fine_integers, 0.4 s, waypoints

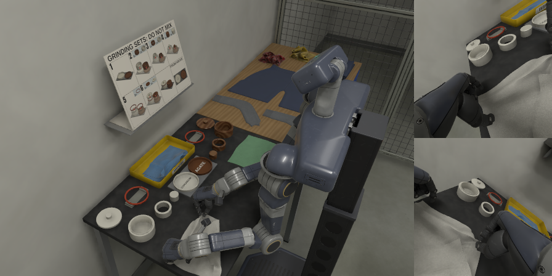R 365 217 68, 3 15 -99, 99 15 6, 0, tips 15 31 124, 18 45 124, 7 44 67, -10 42 60, -21 41 54. L 348 407 30, 0 -14 -99, -100 -5 1, 43, tips 15 -7 124, 15 -87 126, 6 -43 74, -10 -40 66, -21 -39 59. Base. Camera -92 982 1170, 38 -68 -63, -87 -49 1
36471,21703,6835,-19904,-23324,-2053,0,1517,3050,12424,1759,4547,12373,656,4390,6726,-978,4176,6014,-2110,4072,5419,34783,40678,3002,22037,-20873,1475,4299,1519,-701,12418,1510,-8659,12555,633,-4341,7430,-982,-4019,6580,-2135,-3915,5945,0,0,0

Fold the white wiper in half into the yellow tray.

36473,21707,6836,-19904,-23325,-2052,4,1573,3504,12327,1801,4228,12265,657,4415,6724,-986,4178,6031,-2080,4073,5355,34831,40661,1988,21934,-20955,1466,4288,1542,-730,12419,1506,-8641,12555,633,-4353,7397,-987,-4010,6583,-2108,-3916,5945,24,4,-3
